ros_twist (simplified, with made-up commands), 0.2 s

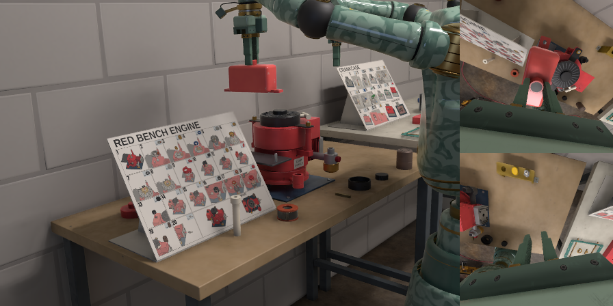R 471 -402 1112, 0 0 -100, 8 -100 0, 21. L 595 139 1167, 0 0 -100, -12 -99 0, 27. Base. Camera 66 1513 1263, 39 -89 -24, -92 -39 -5

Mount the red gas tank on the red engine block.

right_twist: {linear: {x: 0.000, y: 0.000, z: 0.000}, angular: {x: 0.00, y: 0.00, z: 0.00}}
right_gripper: {position: 0.021}
left_twist: {linear: {x: 0.014, y: -0.027, z: -0.185}, angular: {x: 0.02, y: 0.02, z: -0.64}}
left_gripper: {position: 0.000}
cmd_vel: {linear: {x: 0.000, y: 0.000}, angular: {z: 0.00}}
